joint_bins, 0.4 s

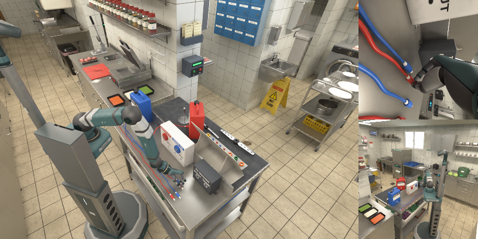R joints 85 64 106 -43 -53, 97 -588 24, -44 -47 -76, 71 -70 3, 0, tips 15 39 123, 16 55 124, 6 44 71. Torso joints 812. Base. Camera -549 -802 1138, 72 26 -64, 34 -94 1

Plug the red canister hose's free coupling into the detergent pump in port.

129 129 125 130 128 0 128 128 128 128 128 128 128 128 128 128 128 128 128
